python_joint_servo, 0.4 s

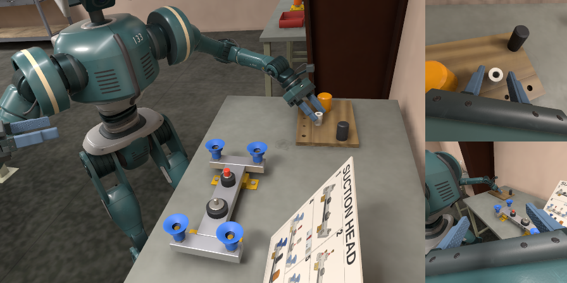R joints 2 51 37 120 -42 91 -52, 303 -274 1187, 11 98 -18, 98 -7 20, 110. L joints -29 56 23 114 -136 48 20, 439 484 906, 74 9 -67, 12 -99 -1, 43. Torso joints 418. Base. Camera 984 -350 1500, -67 48 -57, 64 75 -13
right.servo_j([0.040, 0.882, 0.647, 2.091, -0.735, 1.581, -0.913])
right.gripper.move(0.110)
left.servo_j([-0.498, 0.971, 0.404, 1.995, -2.378, 0.832, 0.350])
left.gripper.move(0.043)
torso.move(0.418)
base.move(0.000, 0.000, 0.000)

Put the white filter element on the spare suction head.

left.servo_j([-0.494, 0.972, 0.397, 1.992, -2.380, 0.832, 0.350])
